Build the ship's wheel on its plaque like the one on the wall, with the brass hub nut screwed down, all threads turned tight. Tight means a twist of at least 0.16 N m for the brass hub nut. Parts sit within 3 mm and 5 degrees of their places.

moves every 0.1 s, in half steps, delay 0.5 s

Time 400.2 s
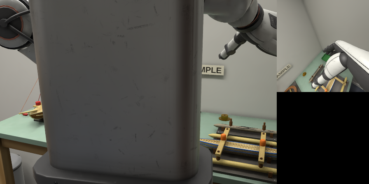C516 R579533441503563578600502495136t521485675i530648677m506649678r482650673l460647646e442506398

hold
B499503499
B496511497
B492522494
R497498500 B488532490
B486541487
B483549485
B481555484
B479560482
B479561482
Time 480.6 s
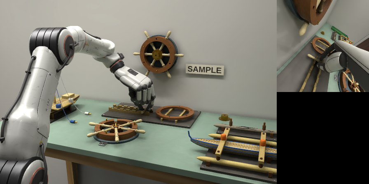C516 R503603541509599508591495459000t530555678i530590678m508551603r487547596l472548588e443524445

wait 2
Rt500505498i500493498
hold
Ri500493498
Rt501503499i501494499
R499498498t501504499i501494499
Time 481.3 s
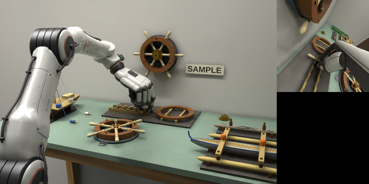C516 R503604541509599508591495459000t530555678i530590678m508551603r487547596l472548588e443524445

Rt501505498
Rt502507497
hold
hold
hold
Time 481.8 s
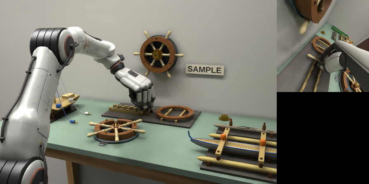C516 R503604541509599508591495459000t530559676i531586678m508551603r487547596l472548588e443524445

hold
R500494497
R500478497
R497458492502496499500
R482450471501488502500
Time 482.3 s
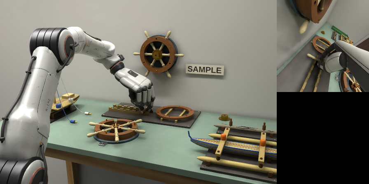C516 R503604541509599508591495459000t531560675i532587678m508551603r487547596l472548588e443524445

R465454449501480504500
R453472431502474506500
R443490418503468508500
R437498410501466509500
R435498406501464509500
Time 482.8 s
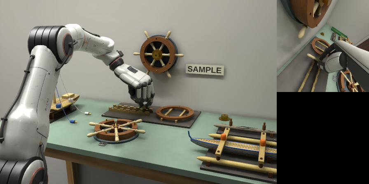C516 R502598540509599508592495461000t532560675i532587678m508551603r487547596l472548588e442523443

R437502412499464508500
R442506419499468508500
R461516442497478507500
R479524468498488504500
R492520489
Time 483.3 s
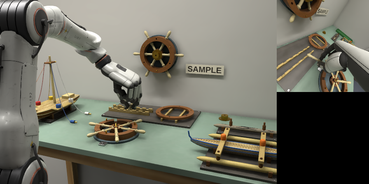C516 R487593520500599512599502489000t532560675i532587678m508551603r487547596l472548588e436507415

hold
R502500499
hold
R502500499
R500508497501500502500
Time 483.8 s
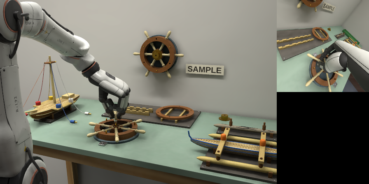C516 R475598504493599511599506511000t532560675i532587678m508551603r487547596l472548588e431503391

R501516494
R502518496
R502516499
R502514499
R500510497
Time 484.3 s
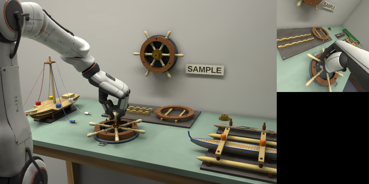C516 R475599504492599511599507510000t532560675i532587678m508551603r487547596l472548588e431503391

hold
R499502498
hold
R502500499
hold
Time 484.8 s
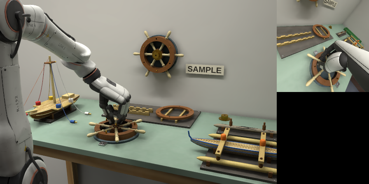C516 R476603504492599511599507510000t532560675i532587678m508551603r487547596l472548588e431503392

hold
Rt502496501i500504500
Rt504493502
Rt505491503i500504500
Rt502495501i500504500
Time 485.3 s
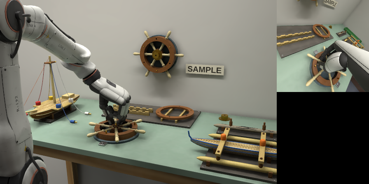C516 R476603504492599511599507510000t532560675i532587678m508551603r487547596l472548588e431503392

Rt501497501i500504500
Rt500499500i501504501
Rt499501499i501503501
Rt499503499i502500501
Rt499505498i502498500
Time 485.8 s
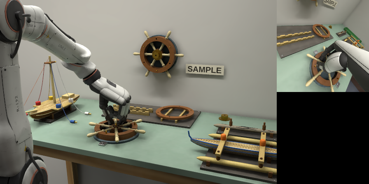C516 R476603503492599511599507510000t534555677i532590678m508551603r487547596l472548588e431503392

Rt499502500i501497500
Rt500499500i500497500
Rt500498501i499499500
Ri498501501
Ri498504500
Ri499503500
Ri501501500
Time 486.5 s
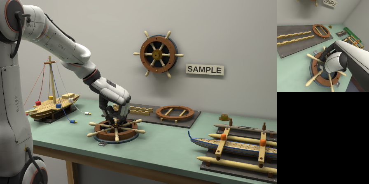C516 R476603503492599511599507510000t533558675i533589678m508551603r487547596l472548588e431503392

R500498497i502500500
R501494494i502500500
R502478496i502500500
R506460498t499501500i499500500
R527448510497498500500i498501500
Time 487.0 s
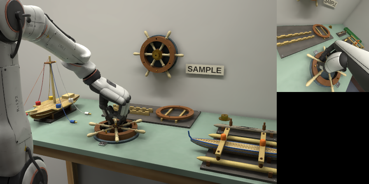C516 R476603503492599511599507510000t533557676i531590678m508551603r487547596l472548588e431503392

R554446523496496498500t498501500
R581464533496496498500i498501500
R598484540495494496500
R606494545495492494500t499500500
R609496545495492494500
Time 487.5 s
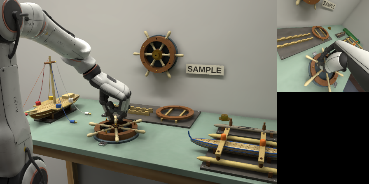C516 R478596504492599510599507511000t532557676i532590678m508551603r487547596l472548588e431503391

R608496543497494492500
R609496545497494492500
R599494542497494492500
R587496536498494494500
R566496527501496494500
